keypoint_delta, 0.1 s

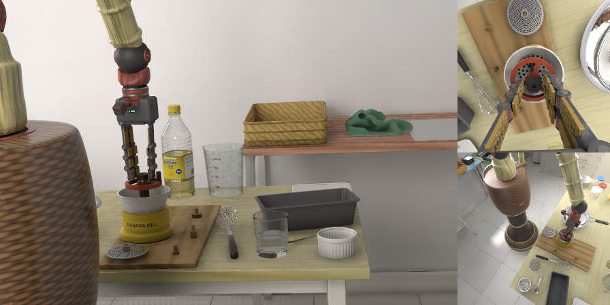R -235 415 1806, 0 100 0, -94 0 34, 35. Base. Camera 595, -1 21 98, 100 6 0

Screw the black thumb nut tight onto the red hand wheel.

R500500500503500524497500474 B500500500
